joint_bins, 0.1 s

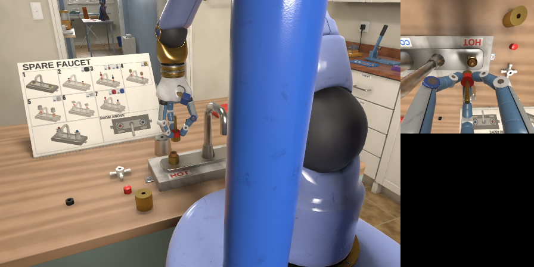R joints -2 28 8 107 -5 45 -49, 499 66 965, 0 0 -100, 47 88 0, 21, tips 0 -18 146, 16 9 146, -16 9 146. Torso joints 579. Base. Camera -218 254 1290, 86 -31 -41, -34 -94 -1

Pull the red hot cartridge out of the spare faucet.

132 136 127 116 128 132 123 11 128 128 128 128 128 128 128 128 128 128 128 128 128
